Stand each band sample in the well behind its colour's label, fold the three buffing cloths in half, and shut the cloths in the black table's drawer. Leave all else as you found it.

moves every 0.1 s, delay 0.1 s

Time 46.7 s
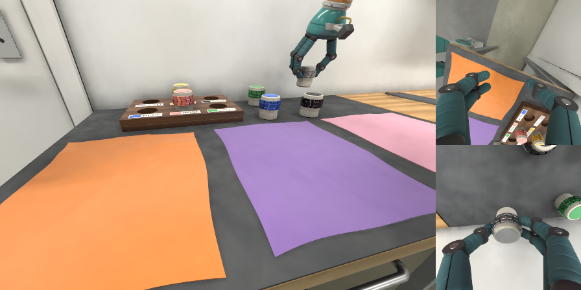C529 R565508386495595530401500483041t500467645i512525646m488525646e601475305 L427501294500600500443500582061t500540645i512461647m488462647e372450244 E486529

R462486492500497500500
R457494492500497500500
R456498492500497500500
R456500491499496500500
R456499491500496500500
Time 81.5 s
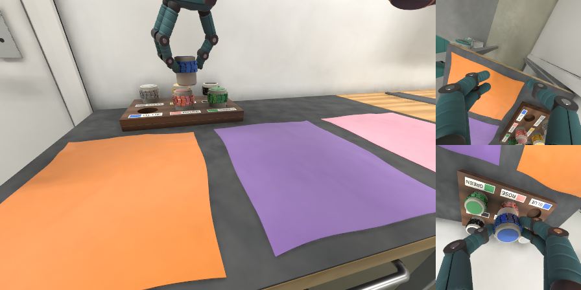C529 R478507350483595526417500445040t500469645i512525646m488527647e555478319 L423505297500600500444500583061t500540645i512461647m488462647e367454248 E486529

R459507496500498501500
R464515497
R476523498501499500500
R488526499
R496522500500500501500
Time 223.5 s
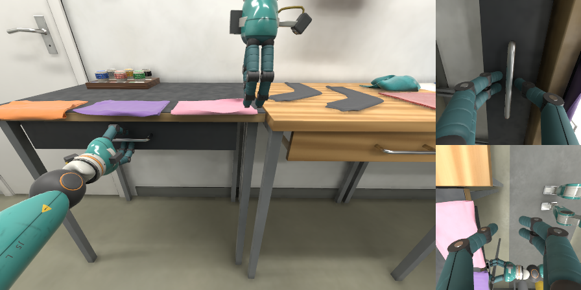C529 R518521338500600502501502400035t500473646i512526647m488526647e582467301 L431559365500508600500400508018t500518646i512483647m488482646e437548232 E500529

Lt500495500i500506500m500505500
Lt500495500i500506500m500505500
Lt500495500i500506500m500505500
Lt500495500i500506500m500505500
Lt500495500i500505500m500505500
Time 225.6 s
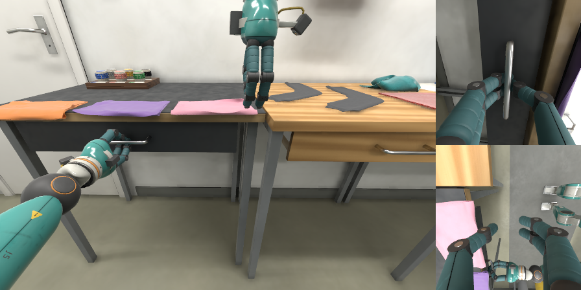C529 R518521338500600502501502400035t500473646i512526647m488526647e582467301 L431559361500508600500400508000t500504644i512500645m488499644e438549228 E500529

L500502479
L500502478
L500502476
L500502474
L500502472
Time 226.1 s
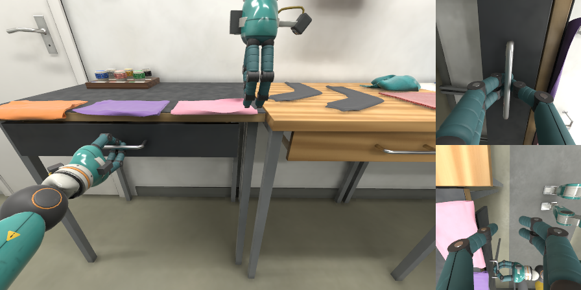C529 R518521338500600502501502400035t500473646i512526647m488526647e582467301 L431558353500508600500400508000t500504644i512500645m488499644e438549220 E500529

L500502471
L500501470
L500501469
L500501469
L500501469
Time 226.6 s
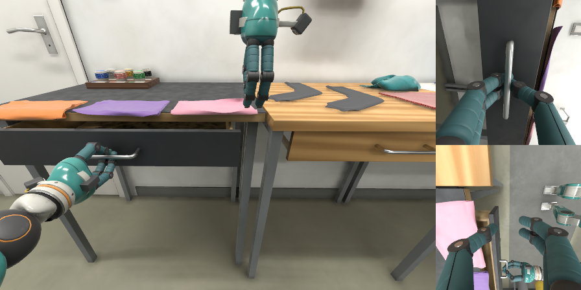C529 R518521338500600502501502400035t500473646i512526647m488526647e582467301 L431558340500508600500400508000t500504644i512500645m488499644e438548205 E500529

L501501468
L501501468
L501501469
L501501470
L501501473
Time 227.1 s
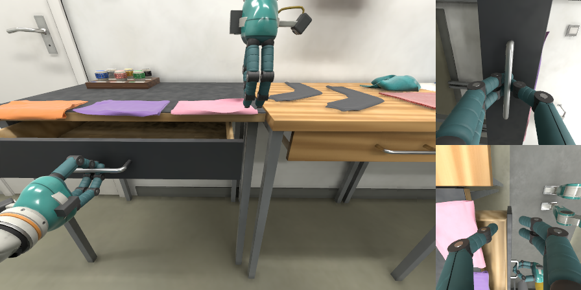C529 R518521338500600502501502400035t500473646i512526647m488526647e582467301 L431558327500508600500400508000t500504643i512500645m488499644e436545195 E500529

L501501476
L501501479
L501501482
L501501485
L501501488
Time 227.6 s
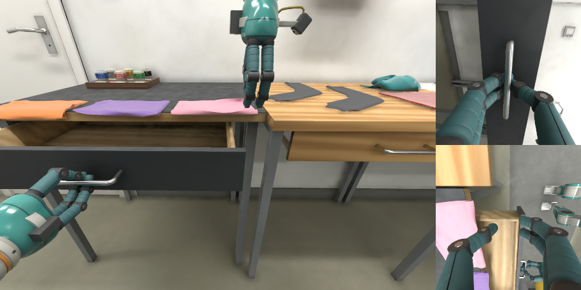C529 R518521338500600502501502400035t500473646i512526647m488526647e582467301 L431558318500508600500400508000t500504643i512500645m488499644e433542186 E500529

L501501490
hold
hold
hold
L501501493
L501501490
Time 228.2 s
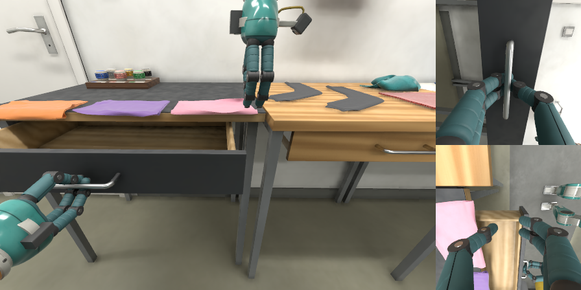C529 R518521338500600502501502400035t500473646i512526647m488526647e582467301 L431558316500508600500400508000t500504644i512500645m488499644e432541184 E500529

L501501489
L501501488
L501501488
L501501488
L501501488
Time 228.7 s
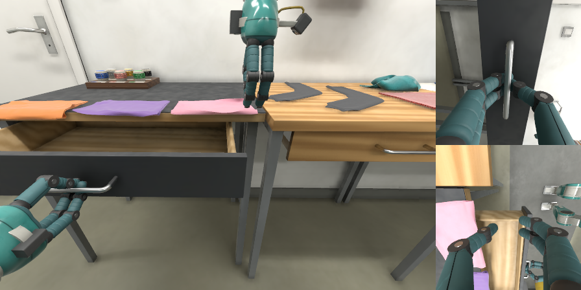C529 R518521338500600502501502400035t500473646i512526647m488526647e582467301 L430558313500508600500400508000t500504643i512500645m488499644e431540182 E500529

L502501488
L502501488
L501501488
L501501489
L501501489
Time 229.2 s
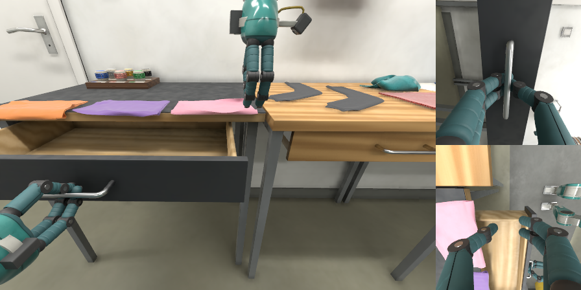C529 R518521338500600502501502400035t500473646i512526647m488526647e582467301 L430558310500508600500400508000t500504643i512500645m488499644e429538179 E500529

L502501488
L502501488
L501501488
L502501488
L502501488
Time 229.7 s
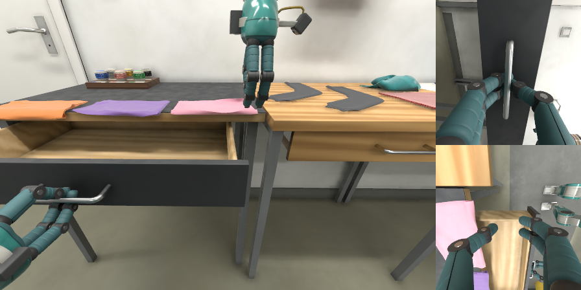C529 R518521338500600502501502400035t500473646i512526647m488526647e582467301 L430558307500508600500400508000t500503643i512500645m488499644e428536176 E500529

L502501488
L502501488
L502501489
L502501489
L502501488
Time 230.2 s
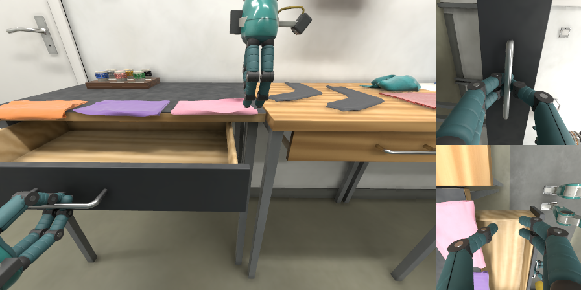C529 R518521338500600502501502400035t500473646i512526647m488526647e582467301 L430558304500508600500400508000t500504643i512500645m488499644e427534174 E500529

L502501488
L502501488
L502501488
L502501488
L502501488
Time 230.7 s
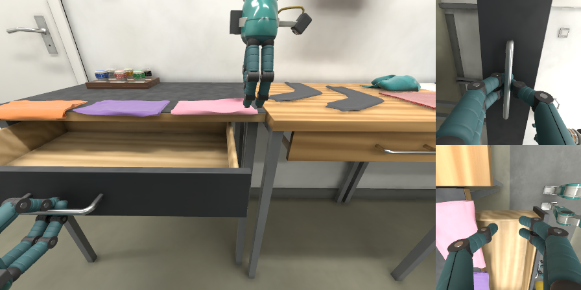C529 R518521338500600502501502400035t500473646i512526647m488526647e582467301 L430558301500508600500400508000t500504643i512500645m488499644e425533171 E500529

L502501488
L502501488
L502501488
L502501488
L502501488
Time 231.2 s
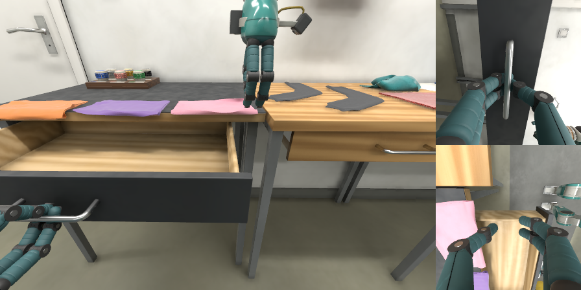C529 R518521338500600502501502400035t500473646i512526647m488526647e582467301 L430558298500508600500400508000t500503643i512500645m488499644e423530169 E500529

L502501489
L502501489
L502501488
L502501488
L502500488
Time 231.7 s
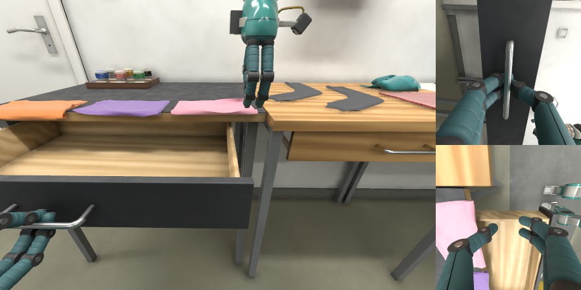C529 R518521338500600502501502400035t500473646i512526647m488526647e582467301 L430558295500508600500400508000t500503643i512500645m488499644e422528166 E500529

L502500488
L502501488
L502501488
L502501488
L502500488e500492492
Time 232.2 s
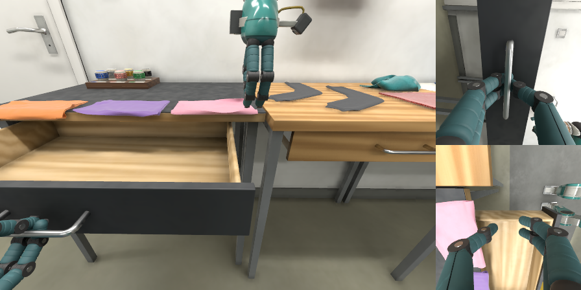C529 R518521338500600502501502400035t500473646i512526647m488526647e582467301 L430558291500508600500400508000t500503643i512500645m488499644e420526164 E500529

L502500488e501492492
L502501488
L502501488
L502501488
L502501488
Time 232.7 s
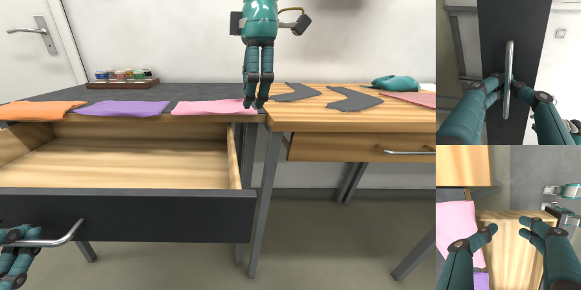C529 R518521338500600502501502400035t500473646i512526647m488526647e582467301 L430559288500508600500400508000t500503643i512500645m488499644e420524162 E500529

L502500488
L502500488
L502501488
L502501488
L502500488
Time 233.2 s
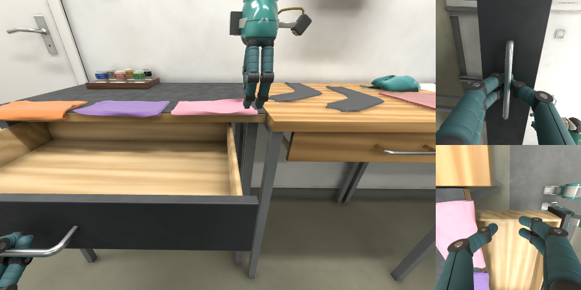C529 R518521338500600502501502400035t500473646i512526647m488526647e582467301 L430559285500508600500400508000t500503643i512500645m488499644e418522160 E500529

L503500488
L503501489
L502501489
L502500488
L503500489
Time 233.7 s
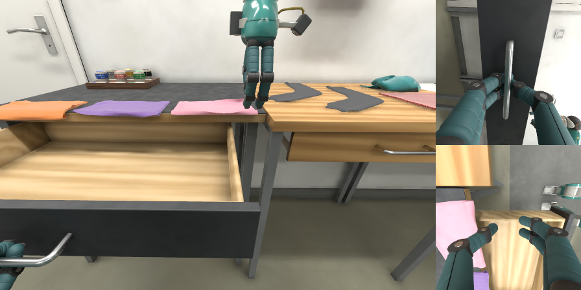C529 R518521338500600502501502400035t500473646i512526647m488526647e582467301 L430559282500508600500400508000t500503643i512499645m488498644e417520159 E500529

L501500499500500500500i500519489
hold
L501500497
hold
hold
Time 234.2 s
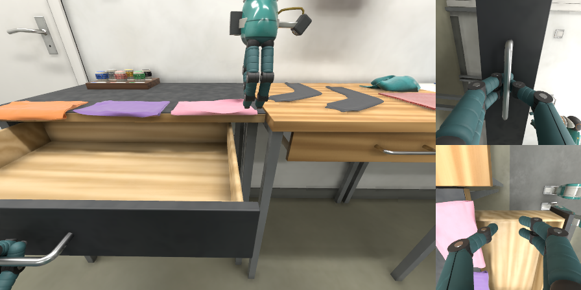C529 R518521338500600502501502400035t500473646i512526647m488526647e582467301 L430559283500508600500400508000t500502643i512500645m488499644e417520159 E500529

hold
L502502497499500500500t500484490i500511493m500510495
L502502498t500497499i500501499m500501500
Lt500508502i500491501m500491502
L501502499t500508502i500491501m500491502
Lt500513501i500486501m500486502
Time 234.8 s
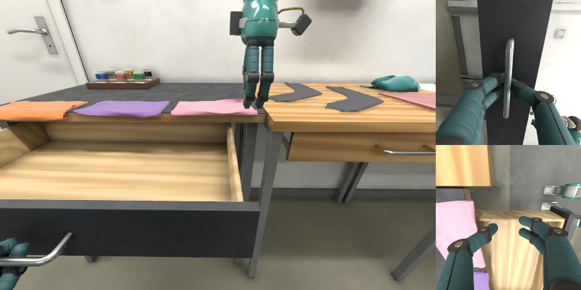C529 R518521338500600502501502400035t500473646i512526647m488526647e582467301 L431559283500509600500400509000t500506644i512496645m488495645e417520159 E500529

Lt500510501i500489501
hold
hold
hold
Lt500504500i500496500m500497500
hold
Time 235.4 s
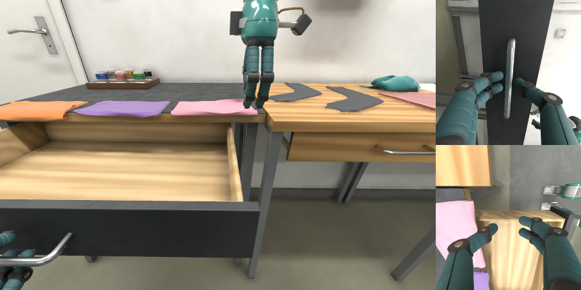C529 R518521338500600502501502400035t500473646i512526647m488526647e582467301 L431559283500509600500400509017t500518646i512483646m488483647e417520159 E500529

L500501499t500504500i500496500m500496500
L500501498t500504500i500496500m500496500
L500500496t500504500i500496500m500496500
L500500494m500497500
L500500493
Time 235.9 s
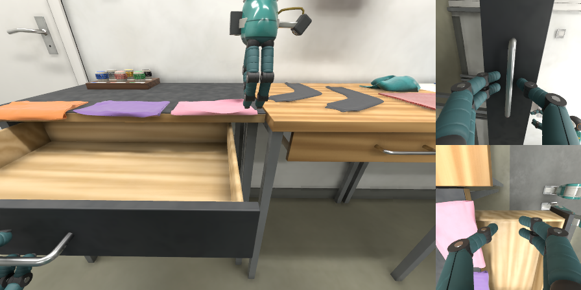C529 R518521338500600502501502400035t500473646i512526647m488526647e582467301 L431559282500509600500400509028t500524646i512478646m488478647e417520159 E500529

L500500490
L500500488
L500499487
L500499488
L500499489
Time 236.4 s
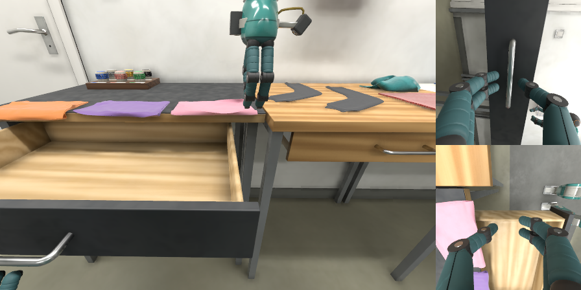C529 R518521338500600502501502400035t500473646i512526647m488526647e582467301 L431559276500509600500400509031t500525646i512476646m488476647e415515156 E500529

L500499491
L500499495
hold
hold
hold
Le489499504
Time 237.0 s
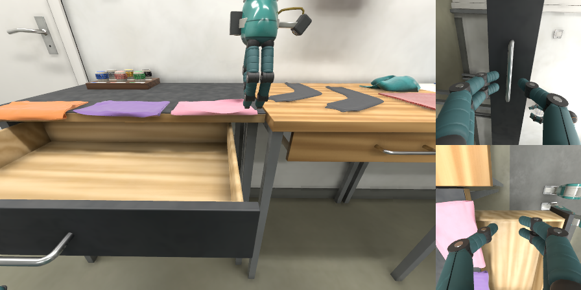C529 R518521338500600502501502400035t500473646i512526647m488526647e582467301 L431559273500509600500400509031t500525646i512476646m488476647e414512154 E500529

Le476498509
Le470498513
Le468497516
Le467497520
Le467497522
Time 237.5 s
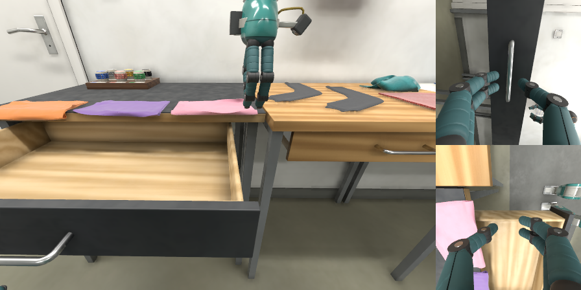C529 R518521338500600502501502400035t500473646i512526647m488526647e582467301 L431558273500509600500400509031t500525646i512476646m488476647e402511160 E500529

L500501500e467498526
Le467498530
Rt500502500i500498500m500498500 L500499500e472497528
R500500500501500500500 L500497500500502500500e481495518
R500501500502500500500 L500494500500505499500
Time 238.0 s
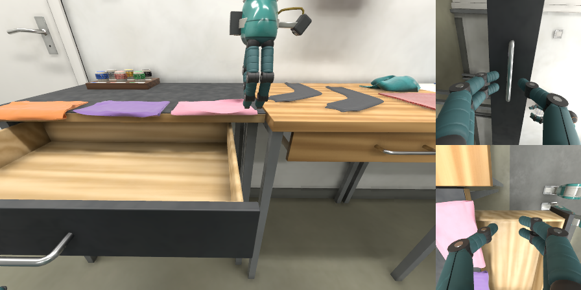C529 R518521338500600502501502400035t500473646i512526647m488525647e582467301 L430559273500509600500400509031t500525646i512476646m488476647e385510174 E500529

R501502499504500500500 L500489500501508499500
R501502499506500500500 L499485500501511500500
R501504500508500500500 L499482501501514500500
R501504500508500501500 L498480502502515500500
R501504499508500501500 L498481502502515499500
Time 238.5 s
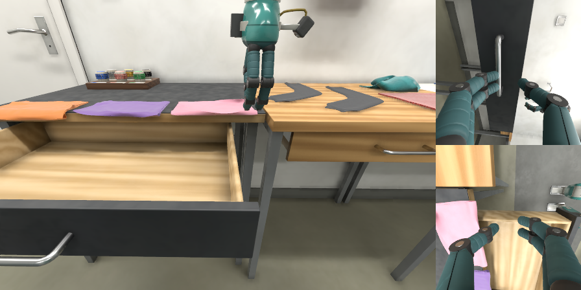C529 R519522338501599511501511401032t500475646i512524647m488524647e585468300 L430552273517508598501400508031t500525646i512476646m488476647e374500181 E500529

R502504499509501500500 L499482502502516499500
R501504500509501500500 L500482502502516499500
R501504500508500501500 L499481504501516500500
R501504500508500500500 L499480506500515501500
R501504500508500500500 L500478511499514502500
